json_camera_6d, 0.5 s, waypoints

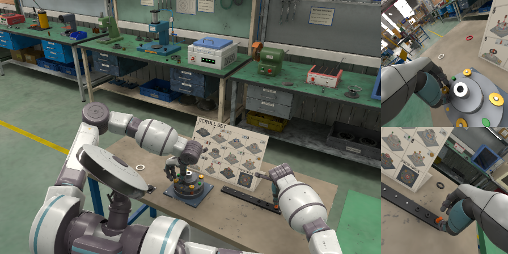R 406 332 1481, 0 87 50, 51 -43 75, 28, tips 21 34 153, 33 82 154, 9 82 154. L -70 259 1588, -1 87 50, 76 33 -56, 27, tips 21 -35 153, 34 -82 154, 9 -81 154. Base. Camera 1104, 0 -87 -50
{"right": {"position": [0.406, 0.332, 1.481], "rotation": [-0.862, -0.252, 0.439, 0.506, -0.429, 0.748], "gripper": 0.028, "thumb": [0.021, 0.034, 0.153], "index": [0.033, 0.082, 0.154], "middle": [0.009, 0.082, 0.154]}, "left": {"position": [-0.070, 0.259, 1.588], "rotation": [0.650, -0.373, 0.662, 0.760, 0.326, -0.562], "gripper": 0.027, "thumb": [0.021, -0.035, 0.153], "index": [0.034, -0.082, 0.154], "middle": [0.009, -0.081, 0.154]}, "base": [0.000, 0.000, 0.000]}

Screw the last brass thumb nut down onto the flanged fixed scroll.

{"right": {"position": [0.407, 0.331, 1.482], "rotation": [-0.864, -0.252, 0.436, 0.504, -0.434, 0.747], "gripper": 0.029, "thumb": [0.021, 0.034, 0.153], "index": [0.034, 0.082, 0.154], "middle": [0.009, 0.082, 0.154]}, "left": {"position": [-0.070, 0.260, 1.589], "rotation": [0.650, -0.373, 0.662, 0.760, 0.327, -0.562], "gripper": 0.017, "thumb": [0.021, -0.039, 0.153], "index": [0.034, -0.075, 0.154], "middle": [0.009, -0.076, 0.154]}, "base": [0.000, 0.000, 0.000]}
